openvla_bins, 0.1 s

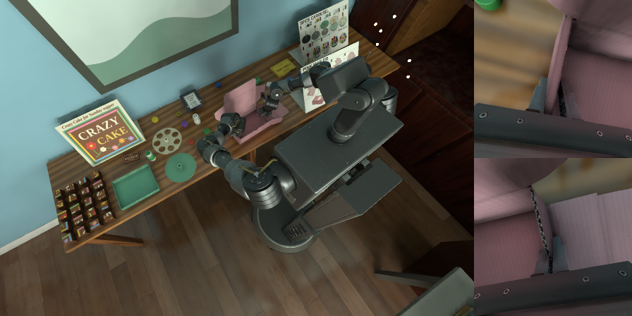R 165 -291 1437, -15 12 98, 82 -53 19, 3. L -23 -162 1380, -16 9 98, 83 -53 19, 20. Base. Camera 1219, -6 -41 -91

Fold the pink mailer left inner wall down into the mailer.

128 128 128 128 128 128 11 128 128 128 127 128 128 27 128 128 128
